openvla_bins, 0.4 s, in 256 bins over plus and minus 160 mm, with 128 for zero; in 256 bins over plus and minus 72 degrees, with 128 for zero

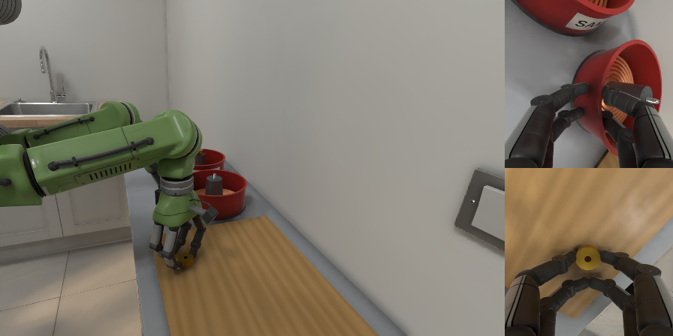R -151 179 588, -7 93 36, -48 28 -83, 26, tips 19 -21 146, 18 20 146, -18 6 140, -18 -7 140. L -201 48 838, 52 69 50, 85 -44 -29, 4, tips 18 14 146, 18 -7 146, -18 -13 145, -18 6 146. Base. Camera 1293, 7 -93 -36

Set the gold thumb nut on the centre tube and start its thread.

131 98 129 129 121 126 22 128 129 128 128 127 128 128 127 129 128 129 128 128 128 128 128 128 128 0 128 128 128 128 128 128 128 128 128 128 128 128 128 128 128
